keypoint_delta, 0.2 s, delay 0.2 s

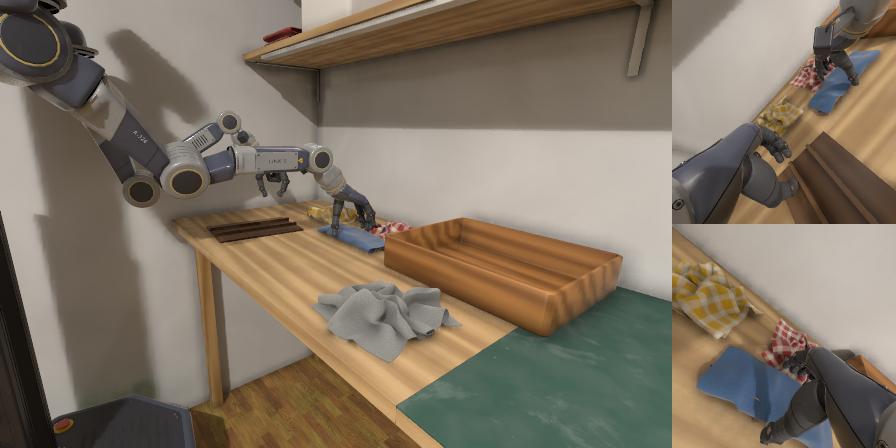R 41 279 964, 3 100 3, 81 -4 58, 90, tips 15 -6 124, 21 99 125, 4 99 126, -13 100 122, -27 96 106. L -195 202 1095, 1 100 0, -94 1 -34, 30, tips 15 -24 124, 24 -69 126, 7 -69 125, -10 -40 66, -22 -39 59. Base. Camera 1070, 0 27 96, 100 -1 0

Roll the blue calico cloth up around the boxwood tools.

R500510500504500503497500498t500500500i500500500m500500500r500499500l499503498 L500500500496500498504500501t500500500i500500500m500500500r500500500l500500499
